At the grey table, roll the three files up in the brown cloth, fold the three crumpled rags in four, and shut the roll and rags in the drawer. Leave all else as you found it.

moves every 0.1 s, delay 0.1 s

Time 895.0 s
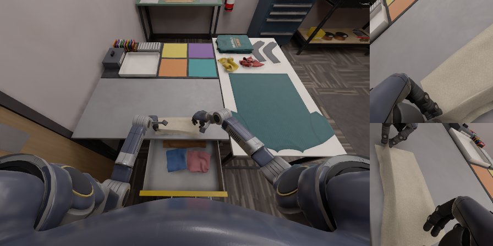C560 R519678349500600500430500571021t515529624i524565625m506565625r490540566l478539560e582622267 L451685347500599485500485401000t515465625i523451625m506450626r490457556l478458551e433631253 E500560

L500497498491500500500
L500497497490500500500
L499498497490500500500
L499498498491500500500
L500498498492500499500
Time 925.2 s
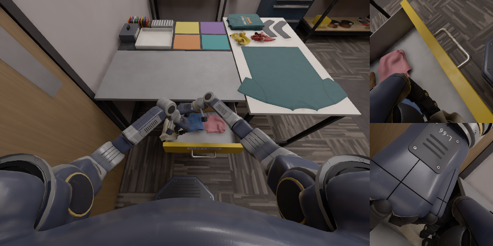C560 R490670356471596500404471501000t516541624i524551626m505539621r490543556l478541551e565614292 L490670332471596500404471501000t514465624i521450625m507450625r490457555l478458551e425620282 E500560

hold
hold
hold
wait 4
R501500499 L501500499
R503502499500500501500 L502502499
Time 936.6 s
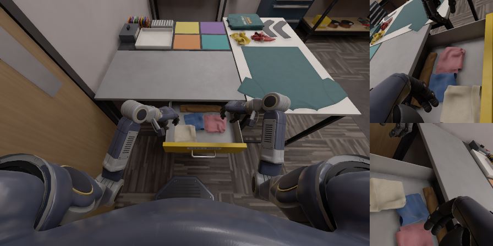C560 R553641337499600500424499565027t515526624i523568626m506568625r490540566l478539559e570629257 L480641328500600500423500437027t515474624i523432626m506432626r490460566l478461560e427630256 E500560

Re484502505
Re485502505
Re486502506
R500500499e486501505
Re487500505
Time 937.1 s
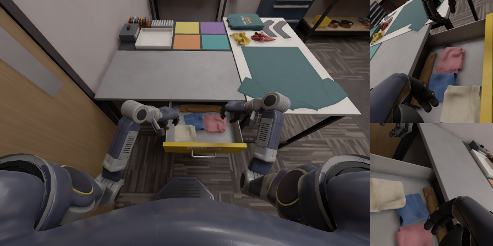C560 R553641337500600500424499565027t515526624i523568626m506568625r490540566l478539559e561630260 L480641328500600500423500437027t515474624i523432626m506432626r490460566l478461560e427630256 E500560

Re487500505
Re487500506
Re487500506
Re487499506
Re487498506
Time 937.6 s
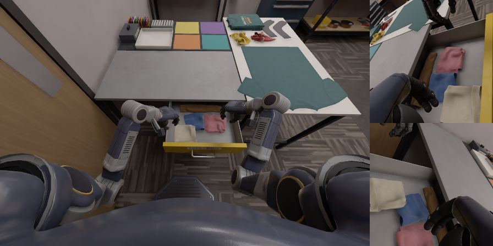C560 R553641337499600500424499565027t515526624i523568626m506568625r490540566l478539559e553631262 L480641328500600500423500437027t515474624i523432626m506432626r490460566l478461560e427630256 E500560

Re487498506
Re486498507
Rt500498500i500503500m500502500e486498507
R499500497t500496500i500504500m500504500 L499499498
R498501493501501500500 L498499497501499500500
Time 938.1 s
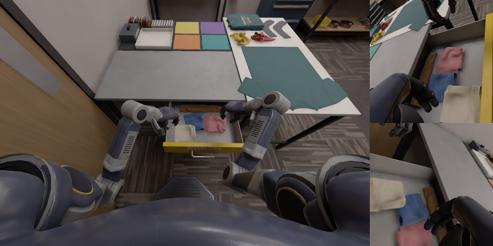C560 R553641337499600500424499565028t515526624i523568626m506568625r490540566l478539559e546630266 L480641328500600500423500437027t515474624i523432626m506432626r490460566l478461560e427630256 E500560

R497504488502504501500 L496499496501498499500
R496506483503505502500 L494498494501497499500
R494508480504506503500 L492498493502496499500
R492509477504508504500 L490498493502495498500
R492509475505508504500 L490497492502495498500
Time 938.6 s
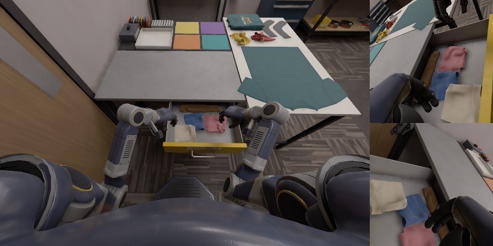C560 R551644330497600505429494571035t515522624i523572626m506572625r490540566l478539559e546632252 L478640326502600502426503433027t515474624i523432626m506432626r490460566l478461560e433632250 E500560

R493509475505508504500 L490497492502495499500
R493510475505508504500 L490497493502495499500
R492510475505508503500e515484441 L490497493502495498500
R492510475505508503500e513479443 L490497493502496498500e534496487
R492510475505508504500e508474447 L490498493502495499500e533494489
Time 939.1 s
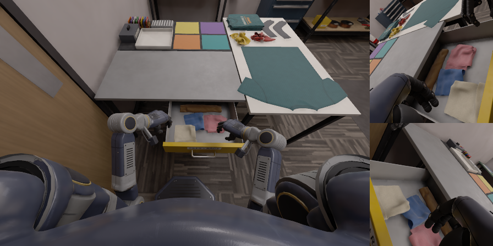C560 R546649317492599515442483580035t515522624i523572626m506572625r490540566l478539559e552628221 L472639323505600506433508427027t515474624i523432626m506432626r490460566l478461560e451632239 E500560

R492510476505508504500e503471451 L490498493501495499500e528493490
R492509476505507504500 L490498492501495499500
R491510477505508503500 L489497492502495498500
R491513479506509503500 L489497492502495498500
R489515483506509503500 L489498491502495499500
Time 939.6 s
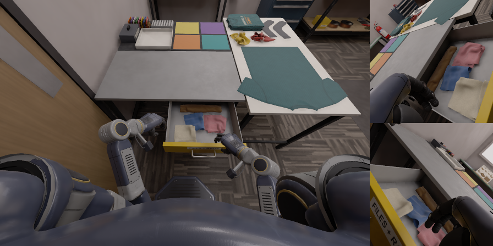C560 R541655305488596525456472586035t515522624i523572626m506572625r490540566l478539559e553612195 L467637319508599510440513421027t515474624i523432626m506432626r490460566l478461560e467628233 E500560

R488518487507510502500 L488499491502494499500
R488519491508510502500 L487499491503494499500
R487521493507510502500 L487499491503494499500
R488523493506511501500 L488499491502494499500
R489523492507512501500 L487499491502493499500
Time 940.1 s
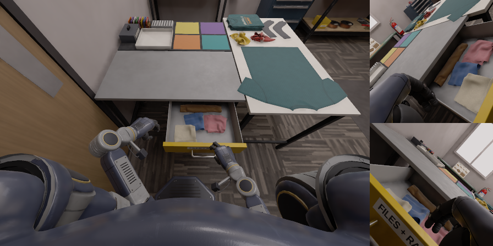C560 R535665299490591540474459588035t515522624i523572626m506572625r490540566l478539559e561600186 L460637315509598516450519416027t515474624i523432626m506432626r490460566l478461560e478622229 E500560

R489522492508511501500 L487499491503493499500
R487521493508511501500 L487499491503494498500
R487520494507511501500 L486499491502494498500e515490502
R488517495507509501500 L487500491502494499500e514490503
R491513497505507501500 L491500494501496500500
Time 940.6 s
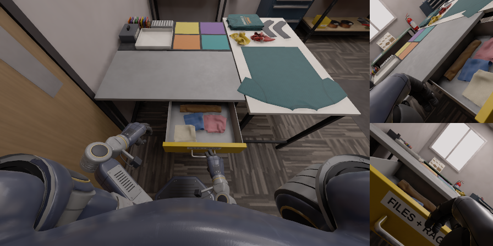C560 R528677295497585552494447585035t515522624i523572626m506572625r490540566l478539559e576607197 L453636310510597522461524411027t515474624i523432626m506432626r490460566l478461560e487616228 E500560

R494509498503504501500 L495499496501498500500
R497504499502502500500 L497499498
R499501499 L499500499500499500500
hold
hold
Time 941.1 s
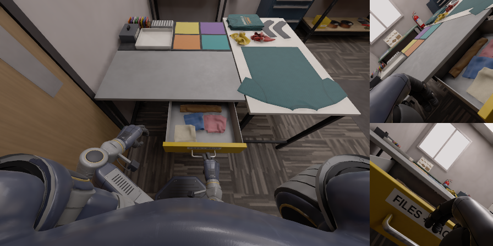C560 R526681294501582558501442582035t515522624i523572626m506572625r490540566l478539559e573611200 L450636308509597524466526410027t515474624i523432626m506432626r490460566l478461560e490614228 E500560

hold
hold
R500501500
R500501501
hold
L499500500
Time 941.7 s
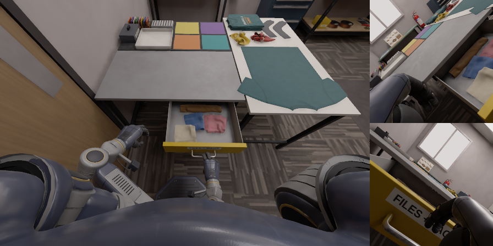C560 R526681294501582558501442582035t515522624i523572626m506572625r490540566l478539559e573611200 L450636308509597524466526410027t515474624i523432626m506432626r490460566l478461560e490614228 E500560

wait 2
R500501500
R500503502
R499506504
R499509506
R500511507e499507509
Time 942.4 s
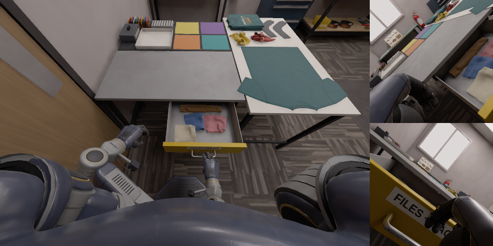C560 R526683295501582558501442582035t515522624i523572626m506572625r490540566l478539559e573612201 L450636308509597524466526410027t515474624i523432626m506432626r490460566l478461560e490614228 E500560

R500510507e499507510
R500510506e498507508
R500510506e497507507
R499510507e497507508
R499510507
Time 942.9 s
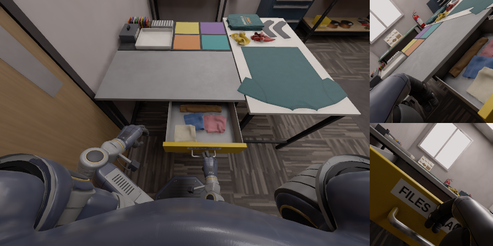C560 R526689299501582558501442582035t515522624i523572626m506572625r490540566l478539559e572616205 L450636308509597524466526410027t515474624i523432626m506432626r490460566l478461560e490614228 E500560

R500509506
R500507504
R499504502
hold
hold
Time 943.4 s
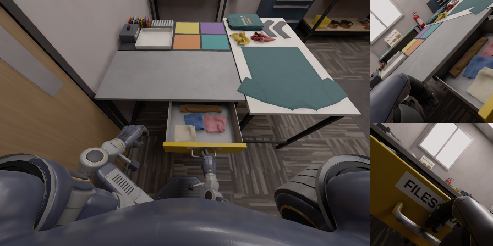C560 R526693302501582558501442582035t515522624i523572626m506572625r490540566l478539559e570619209 L450636308509597524466526410027t515474624i523432626m506432626r490460566l478461560e490614228 E500560

Rt500502500i500499500m500499500
Rt500506500i500494500m500495500
hold
Rt500505500i500494500m500495500
Rt500504500i500494500m500495500
Rt500504500i500494500m500495500
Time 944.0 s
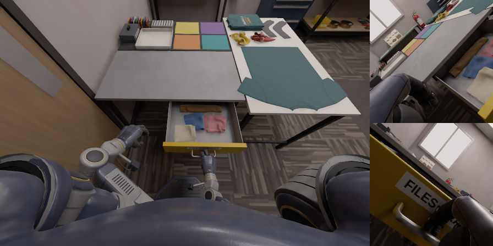C560 R526693302501582558501442582022t515528624i523565626m506566625r490540566l478539559e570619209 L450636308509597524466526410027t515474624i523432626m506432626r490460566l478461560e490614228 E500560

Rt500504500i500494500m500495500
Rt500504500i500494500m500495500
Rt500504500i500494500m500495500
Rt500504500i500498499m500495500
Rt500505500m500494500
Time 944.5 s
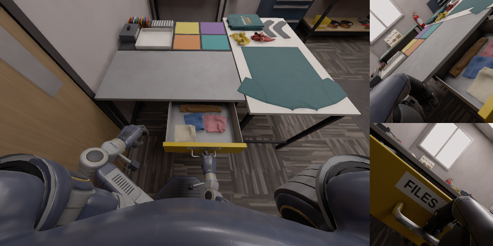C560 R526693302501582558501442582008t515535624i524557626m506558626r490540566l478539559e570619209 L450636308509597524466526410027t515474624i523432626m506432626r490460566l478461560e490614228 E500560

Rt500505500m500499499
Rt500505500
Rt501507497i499495498m500494497
Rt502517492i498489496m499487495r500500498l501500498
Rt503527487i497484494m499483492r500500497
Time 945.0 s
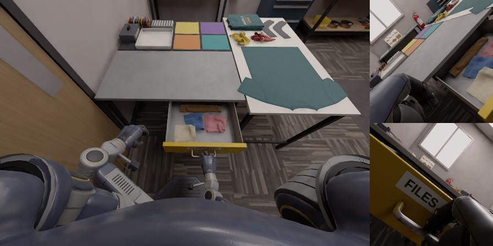C560 R526693302501582558501442582003t515539624i524557625m507556626r490540566l478539559e570619209 L450636308509597524466526410027t515474624i523432626m506432626r490460566l478461560e490614228 E500560

Rt503528487i497485494r500500497l501500497
Rt503527487r500500497
Rr500500497l500500498
Rr500500497l500500498
Rm496488493r500500497l500501498
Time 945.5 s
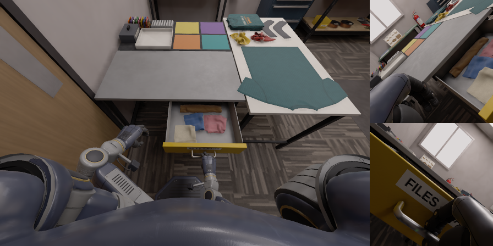C560 R526694302501582557501443582000t516541623i524554624m509552624r490540561l479540555e570619209 L450636308509597524466526410027t515474624i523432626m506432626r490460566l478461560e490614228 E500560

R500496499500500500500
Rr500501498l500501498
R500496499
hold
Rt504527487m502489494r499501499l500501498
hold
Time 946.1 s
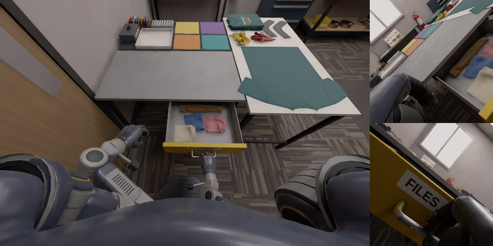C560 R526694302500582557501443582000t515541623i524554624m503551624r490541558l478541552e570619209 L450636308509597524466526410027t515474624i523432626m506432626r490460566l478461560e490614228 E500560

hold
Rt502527487r500501499
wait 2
R499496500
R499496501
R499496504
R499496507
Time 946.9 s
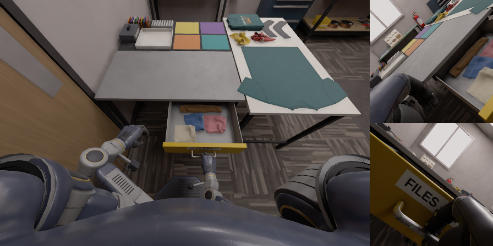C560 R526694303501582557501443582000t516540623i524553624m508550624r490542556l478542551e570620209 L450636308509597524466526410027t515474624i523432626m506432626r490460566l478461560e489614228 E500560

R500496509
R500496511
R499496513500501500500
R500496515
R500496517
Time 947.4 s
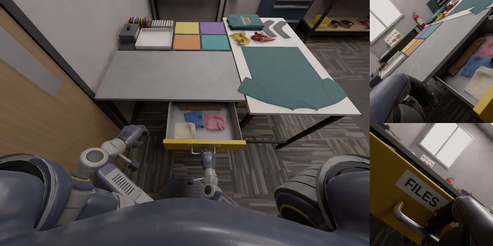C560 R526694308501582557501443582000t516540623i524552624m508550624r490542556l478542551e568621211 L450636308509597524466526410027t515474624i523432626m506432626r490460566l478461560e489614228 E500560

R500496518
R500496518
R500496519
R499496519
R499496519
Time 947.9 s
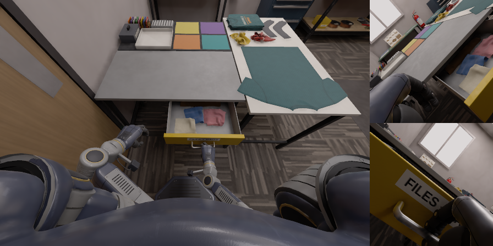C560 R526694318501582557501443582000t516540623i524552624m508550624r490542556l478542551e565624215 L450636308509597524466526410027t515474624i523432626m506432626r490460566l478461560e490614228 E500560

R500496518
R500496518
R499496519t503528486i497490496
R499496519
R500496518
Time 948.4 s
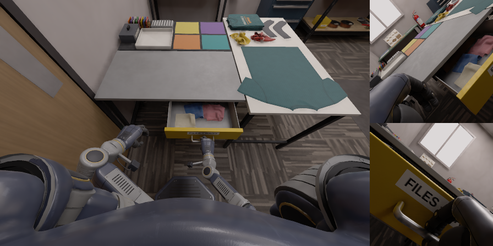C560 R526694329501582557501443582000t516540623i523553624m508550624r490542556l478542551e561627220 L450636308509597524466526410027t515474624i523432626m506432626r490460566l478461560e490614228 E500560

R500496518
R500496518
R499496519
R499496518
R499496518
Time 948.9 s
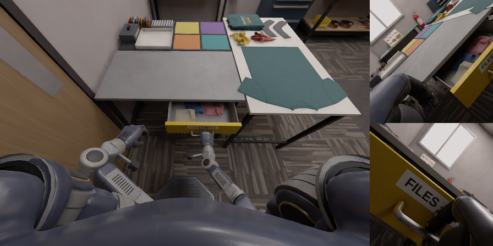C560 R526694339501582557501443582000t516541623i522553624m508550624r490542556l478542551e558630227 L450636308509597524466526410027t515474624i523432626m506432626r490460566l478461560e490614228 E500560

R500496518
R500496518
R499496518
R499496519
R499496519
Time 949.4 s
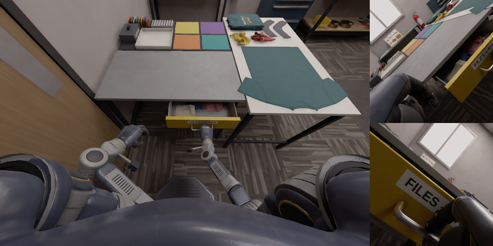C560 R527694349501582557501443582000t516541623i522553624m508550624r490542556l478542551e554631234 L450636308509597524466526410027t515474624i523432626m506432626r490460566l478461560e490614228 E500560

R499496518
R499496518
R499496518
R499496518
R499496518
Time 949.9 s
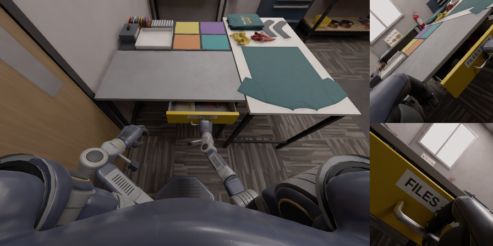C560 R527694359501582557501443582000t516541623i522552624m508550624r490542556l478542551e551632242 L450636308509597524466526410027t515474624i523432626m506432626r490460566l478461560e490614227 E500560

R499496518
R499496517
R499496516
R499496514
R499496512
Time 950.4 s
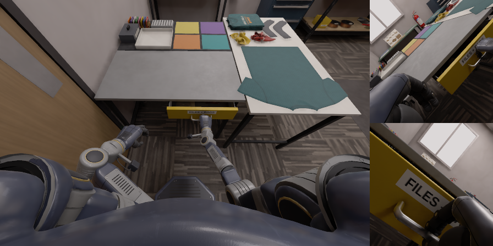C560 R527694368501582557501443582000t516541623i522553624m508550624r490542556l478542551e548632250 L450636308509597524466526410027t515474624i523432626m506432626r490460566l478461560e490614227 E500560

R499496510
R499496509
R499496507
R499496505
R499496503
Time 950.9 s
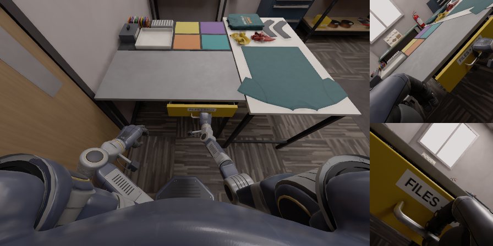C560 R527694373501582557501443582000t516541623i522553624m508550624r490542556l478542551e547632256 L450636308509597524466526410027t515474624i523432626m506432626r490460566l478461560e490614227 E500560

hold
hold
hold
R499496501
R499496503
R499496504
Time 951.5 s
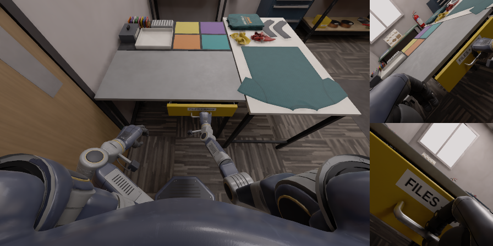C560 R527694374501582557501443582000t516541623i522553624m508550624r490542556l478542551e547632257 L450636308509597524466526410027t515474624i523432626m506432626r490460566l478461560e490614227 E500560

R499496504
R499496504
R499496504t502528486i499490496m497490494
R499496504
R499496504
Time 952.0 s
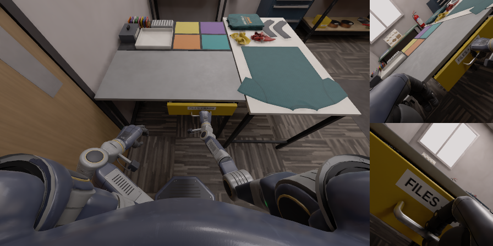C560 R527694376501582557501443582000t515541623i524553624m508550624r490542556l478542551e546631259 L450636308509597524466526410027t515474624i523432626m506432626r490460566l478461560e490614227 E500560

R498496504i498492497
R498496504
R499496504
R499496504
R499496504
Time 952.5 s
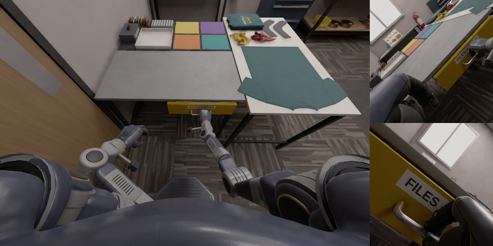C560 R527694379501582557501443582000t515541623i524553625m507550624r490542556l478542551e546631262 L450636308509597524466526410027t515474624i523432626m506432626r490460566l478461560e490614227 E500560

R499496504
R499496504
R499496504
R498496504
R498496504
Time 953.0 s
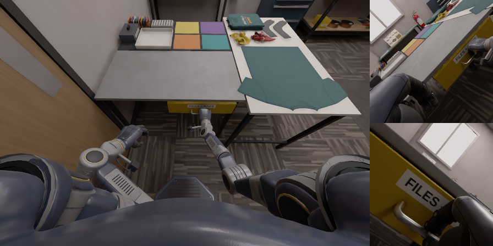C560 R528694381501582557501443582000t515541623i524553625m507550624r490542556l478542551e546630264 L450636308509597524466526410027t515474624i523432626m506432626r490460566l478461560e490614227 E500560

R499496504
R499496504t504528485i498492496m498491495
R498496504
R498496504
R498495505
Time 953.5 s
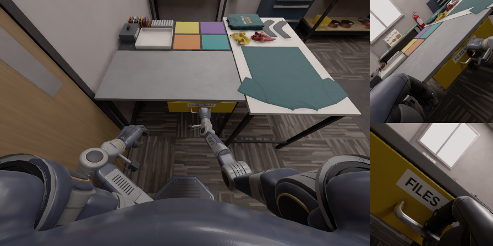C560 R528695383501582557501443582000t515542623i524553624m507550624r490542556l478542551e546629267 L450636308509597524466526410027t515474624i523432626m506432626r490460566l478461560e490614227 E500560

R498495505
R498495505
R499494505t500526487m498490493
R499494506
R499494507
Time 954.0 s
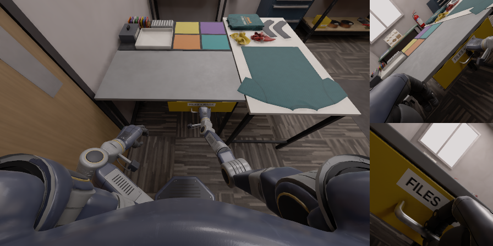C560 R527695385501582557501443582000t515542623i524551624m507548623r490542556l478542551e546629269 L450636308509597524466526410027t515474624i523432626m506432626r490460566l478461560e490614228 E500560

R499494507
R500499499500500500500i498495498
Rt504528486i497492496
Ri497490496
hold
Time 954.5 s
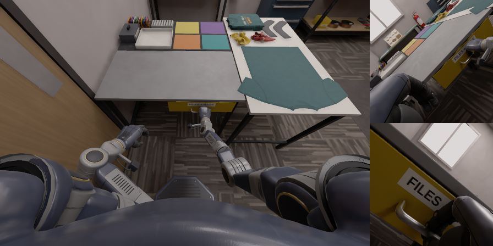C560 R528695385501582557501443582000t515542623i523550623m507548622r490542556l478542551e546628270 L450636308509597524466526410027t515474624i523432626m506432626r490460566l478461560e490614227 E500560

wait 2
R500499499m498491495
Ri497490495
hold
Ri497489495
Rt502518493i499493497m498494497
R500498499t500504498i500498499m499499499
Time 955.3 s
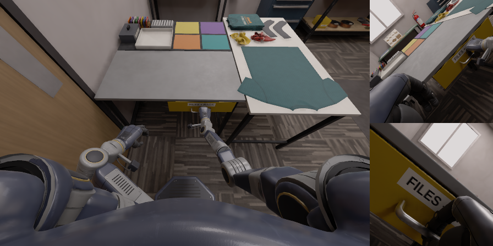C560 R528695385501582557501443582000t516542623i522550624m508548623r490542556l478542551e546628270 L450636308509597524466526410027t515474624i523432626m506432626r490460566l478461560e490614227 E500560

R499497498t500499500i500501500m500501500
R499498498500500500500t500498499i500503500m501503500
R500499497t500499499i500504500m501504500
Rt500497499i500506500m501507500r500500501l500500501
R500500497t500486501i500513501m501515501r500500503l500498504
